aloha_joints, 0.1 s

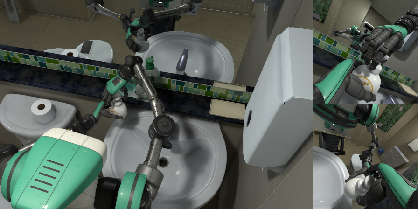R joints 97 11 -75 51 121 -104 -83, 500 -2 1152, -1 0 -100, -67 74 1, 67, tips 15 6 124, 22 88 125, 4 88 126, -13 88 122, -27 90 109. L joints 35 45 -52 123 -8 -34 130, 504 -4 1082, 36 -89 -29, -93 -31 -21, 73, tips 15 0 125, 21 -89 126, 4 -86 125, -13 -86 121, -27 -87 110. Torso joints 315. Base. Camera -324 -346 2310, 58 11 -80, 20 -98 1
[0.609, 0.793, -0.916, 2.150, -0.134, -0.587, 2.261, 0.76, 0.015, 0.000, 0.125, 0.021, -0.089, 0.126, 0.004, -0.086, 0.125, -0.013, -0.086, 0.121, -0.027, -0.087, 0.110, 1.699, 0.192, -1.304, 0.884, 2.119, -1.808, -1.443, 0.70, 0.015, 0.006, 0.124, 0.022, 0.088, 0.125, 0.004, 0.088, 0.126, -0.013, 0.088, 0.122, -0.027, 0.090, 0.109, 0.315, 0.000, 0.000, 0.000]

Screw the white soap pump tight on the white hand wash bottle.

[0.609, 0.793, -0.916, 2.151, -0.134, -0.592, 2.261, 0.60, 0.017, -0.035, 0.123, 0.020, -0.076, 0.126, 0.004, -0.074, 0.124, -0.013, -0.082, 0.121, -0.028, -0.088, 0.109, 1.699, 0.195, -1.306, 0.892, 2.116, -1.805, -1.436, 0.70, 0.014, 0.006, 0.124, 0.022, 0.088, 0.125, 0.004, 0.088, 0.126, -0.013, 0.088, 0.122, -0.028, 0.090, 0.109, 0.315, 0.000, 0.000, 0.000]
